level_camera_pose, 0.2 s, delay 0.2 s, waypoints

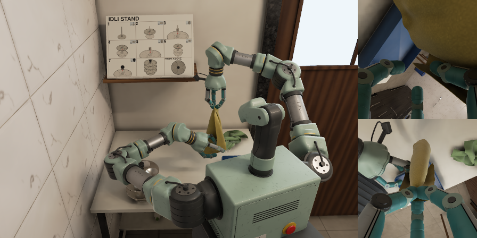R 148 603 1133, 0 100 1, 85 0 53, 0, tips 0 -6 147, 6 2 146, -10 6 147. L 166 800 1067, 79 57 22, 5 -41 91, 40, tips 0 28 146, 24 -14 147, -24 -14 146. Base. Camera 959, -1 51 86, 100 2 0
R537651533500600501585500553000t500500500i500500500m500500500 L541700517579557522505459591040t500500500i500500500m500500500 B500500500

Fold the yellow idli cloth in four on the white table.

R537651533500600501585500553005t500515491i484491489m519488488 L541700517579557522504459591040t500500501
